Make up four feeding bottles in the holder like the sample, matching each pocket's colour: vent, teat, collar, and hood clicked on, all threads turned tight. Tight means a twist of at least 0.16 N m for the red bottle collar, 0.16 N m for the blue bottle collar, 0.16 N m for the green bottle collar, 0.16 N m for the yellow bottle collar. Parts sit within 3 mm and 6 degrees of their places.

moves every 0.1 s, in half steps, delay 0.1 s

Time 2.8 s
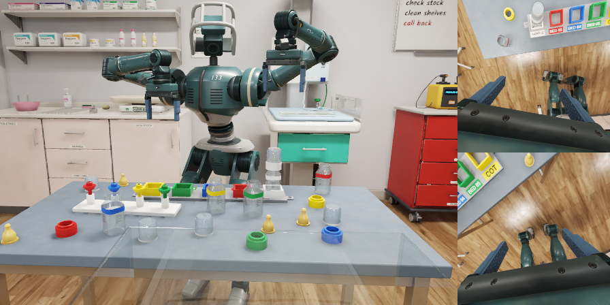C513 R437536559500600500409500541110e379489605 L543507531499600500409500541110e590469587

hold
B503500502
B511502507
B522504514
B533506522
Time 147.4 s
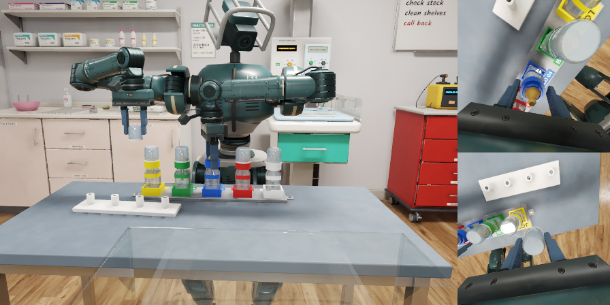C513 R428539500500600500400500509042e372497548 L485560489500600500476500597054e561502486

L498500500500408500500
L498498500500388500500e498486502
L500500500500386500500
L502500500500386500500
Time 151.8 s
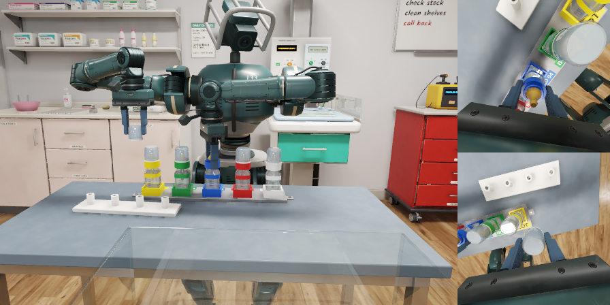C513 R428539500500600500400500509042e372497548 L485560489501600499476501597044e560502486

hold
L500500502502498502510
hold
hold
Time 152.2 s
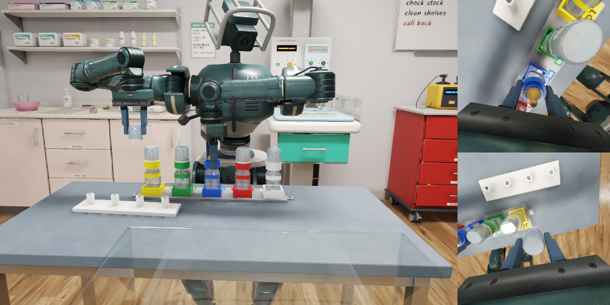C513 R428539500500600500400500509042e372497548 L485560489500600500477500597053e560502486

L500500500500500500500
L500500500500494500500
L500500500500454500500
L500500500500412500500
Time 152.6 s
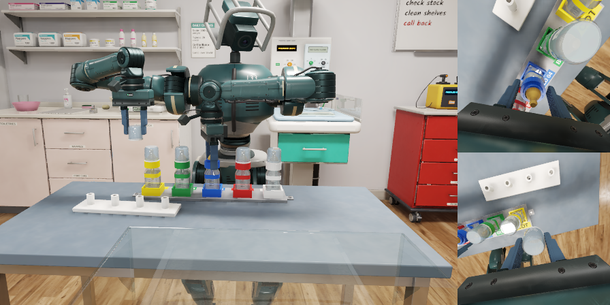C513 R428539500500600500400500509042e372497548 L485560489500600500470500595054e560502486

L500500500500396500500
L500500500500390500500e498486502
L500500500500390500500
L500500500500390500500
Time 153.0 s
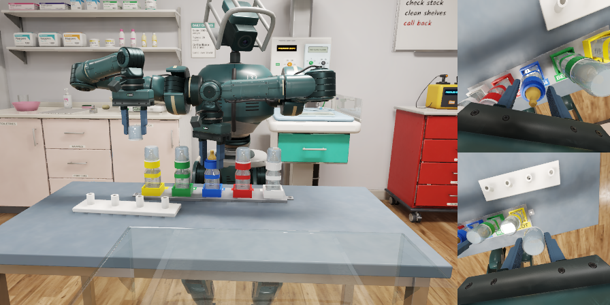C513 R428539500500600500400500509042e372497548 L485560489500600500411500546054e560500487

L500500500500392500500
L500500500500390498500
L500500500500390498500
L502500500500390500500
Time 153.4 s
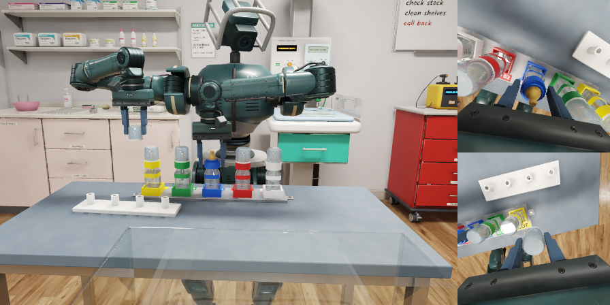C513 R428539500500600500400500509042e372497548 L485560489500600500406500467054e560499487

L502500500500390500500e502484502
L500500500500390500500
L498500500498392500500
L500500500500390500500
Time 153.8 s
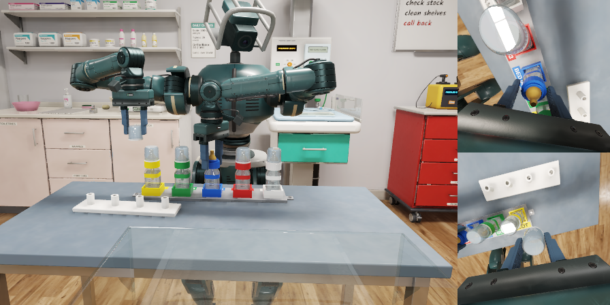C513 R428539500500600500400500509042e372497548 L485560489500600500461500408054e560496487

L500500500500390500500
L500500500500390500500
L500500500500392500500
L500500500500398498500
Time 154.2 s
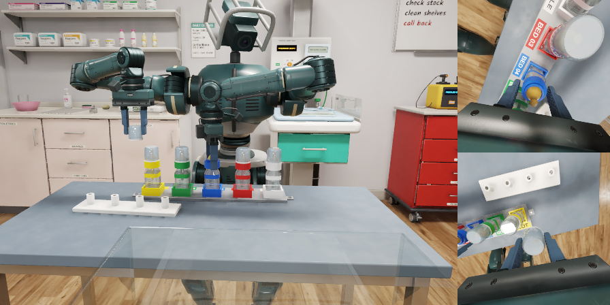C513 R428539500500600500400500509042e372497548 L485560489500600500541500409054e560494488

L500500500500428498500
L500500500500460500483e495486503
hold
L500500500500496500500
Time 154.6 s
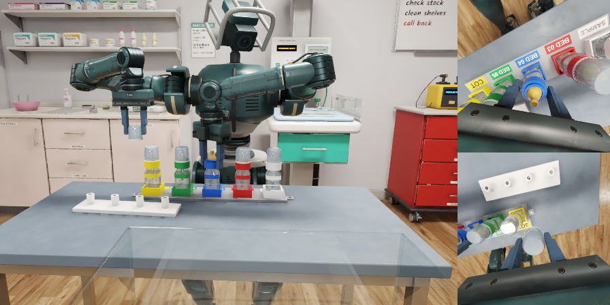C513 R428539500500600500400500509042e372497548 L485560489500600500578500437045e559491488

hold
L500500502500508500500
L500500502500548500491
L500500502500590500500
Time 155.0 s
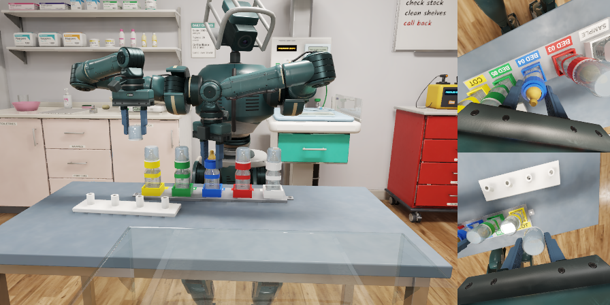C513 R428539500500600500400500509042e372497548 L485560489500600500574500433043e559492488

L500500500500612500500
L500500500502614502500
L500500500502614502500
L498500502502614500500
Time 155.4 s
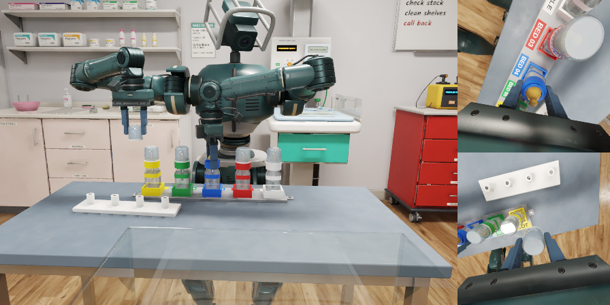C513 R428539500500600500400500509042e372497548 L486561489500600500501500400043e560495487

L498500502502614500500
L498500502502616502500
L500500502502614502500
L498500502502614502500
